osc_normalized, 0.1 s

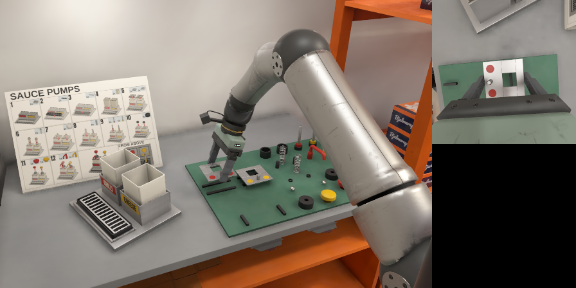R 667 43 873, 0 34 -94, 100 -1 0, 86. Camera -176 382 1458, 81 -32 -48, -37 -93 -1

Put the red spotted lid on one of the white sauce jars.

[0.023, 0.071, 0.103, -0.001, 0.000, -0.101, -0.37]
